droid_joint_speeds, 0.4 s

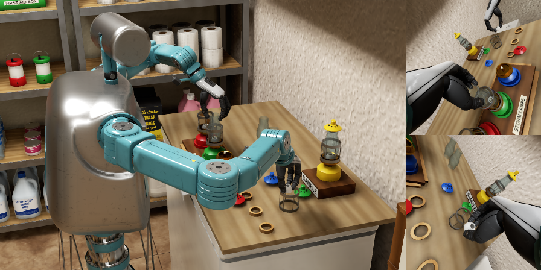R joints 93 58 -89 105 79 -52 13, 539 -226 122, 0 0 -100, 80 59 0, 19, tips 16 28 124, 21 63 125, 4 62 126. L joints 98 58 -76 134 73 -74 46, 422 154 208, 1 1 -100, -84 54 -1, 35, tips 14 -22 124, 21 -71 125, 4 -73 125. Torso joints 295. Base. Camera -33 -1480 957, 22 87 -44, 97 -26 -2

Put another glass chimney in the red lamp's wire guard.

[0.09, -0.35, 0.03, 0.42, -0.41, -0.29, 0.86, 0.96, 0.000, 0.013, -0.004, 0.001, -0.006, -0.002, -0.001, -0.003, -0.002, 0.16, -0.20, 0.10, -0.42, 0.20, -0.14, -0.15, 0.53, 0.001, 0.003, 0.000, 0.000, -0.004, 0.000, 0.000, 0.000, 0.000, -0.001, 0.000, 0.000, 0.000]
